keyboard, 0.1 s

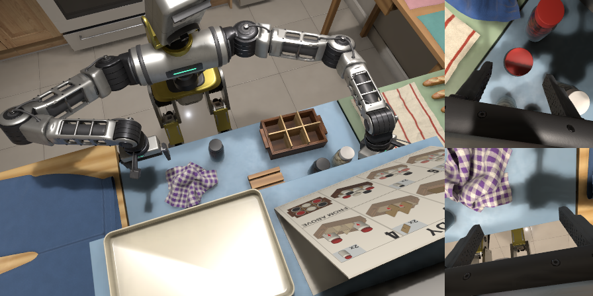R -268 868 324, 0 100 0, -96 0 -28, 110. L 445 882 295, 28 91 -32, -75 0 -66, 74. Base. Camera 1849, -4 92 39, 100 4 0

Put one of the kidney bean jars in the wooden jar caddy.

L> d3 f7 s4 x4
